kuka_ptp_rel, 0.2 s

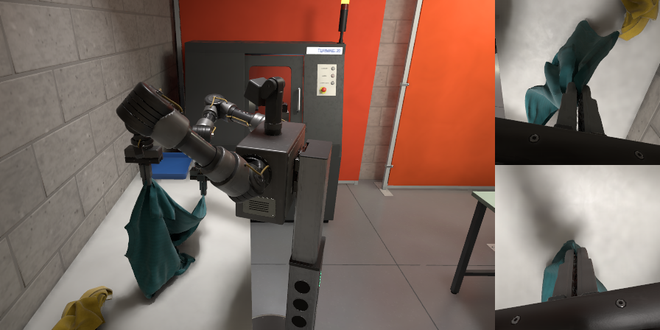R joints 104 18 -108 127 -71 2 96, 403 -128 207, 0 0 -100, -98 -19 0, 2. L joints 149 38 -122 123 -72 41 93, 410 277 448, 0 0 -100, 97 24 0, 4. Torso joints 802. Base. Camera -222 1132 934, 28 -88 -39, -95 -31 1

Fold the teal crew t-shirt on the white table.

R: PTP_REL {A1 5.67, A2 2.79, A3 -2.30, A4 1.70, A5 2.92, A6 3.33, A7 -0.73}
R: GRIP(0.0)
L: PTP_REL {A1 0.91, A2 -0.09, A3 0.05, A4 -0.55, A5 -0.66, A6 1.08, A7 -1.15}
L: GRIP(5.5)
